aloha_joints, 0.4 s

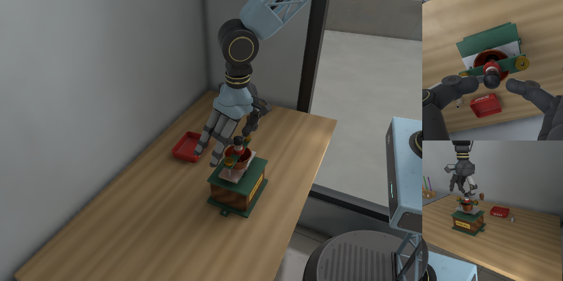R joints 20 18 39 120 -16 47 -33, 573 128 223, 0 0 -100, 47 88 0, 40, tips 0 -33 158, 30 113 166, 0 30 160, -30 117 163. Torso joints 481. Camera 366 763 767, 32 -70 -63, -93 -37 -6
[0.341, 0.318, 0.679, 2.090, -0.275, 0.817, -0.582, 0.26, 0.000, -0.033, 0.158, 0.030, 0.113, 0.166, 0.000, 0.030, 0.160, -0.030, 0.117, 0.163, 0.481]

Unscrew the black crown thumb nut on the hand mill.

[0.328, 0.334, 0.674, 2.069, -0.285, 0.826, -0.571, 0.40, 0.000, -0.042, 0.167, 0.030, 0.124, 0.157, 0.000, 0.042, 0.171, -0.030, 0.125, 0.157, 0.481]
